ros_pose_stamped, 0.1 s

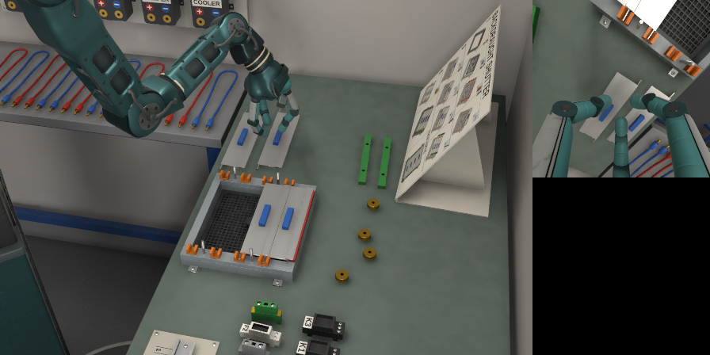R 492 106 104, 2 -2 -100, -80 59 -3, 30, tips 0 -24 152, 20 12 152, -20 12 152. Base. Camera -22 -1006 1022, 31 69 -66, 90 -44 -4
pose: {position: {x: 0.4921, y: 0.1062, z: 0.1042}, orientation: {x: -0.451, y: 0.893, z: -0.013, w: 0.008}}
gripper: {position: 0.0303}
thumb: {thumb_x: 0.0000, thumb_y: -0.0240, thumb_z: 0.1525}
index: {index_x: 0.0200, index_y: 0.0116, index_z: 0.1521}
middle: {middle_x: -0.0200, middle_y: 0.0116, middle_z: 0.1522}
base: {forward: 0.0000, left: 0.0000, turn_left: 0.000}

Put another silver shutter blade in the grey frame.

pose: {position: {x: 0.5190, y: 0.1487, z: 0.1002}, orientation: {x: -0.435, y: 0.900, z: -0.004, w: 0.004}}
gripper: {position: 0.0301}
thumb: {thumb_x: 0.0000, thumb_y: -0.0237, thumb_z: 0.1518}
index: {index_x: 0.0201, index_y: 0.0119, index_z: 0.1515}
middle: {middle_x: -0.0202, middle_y: 0.0119, middle_z: 0.1523}
base: {forward: 0.0002, left: 0.0000, turn_left: 0.000}
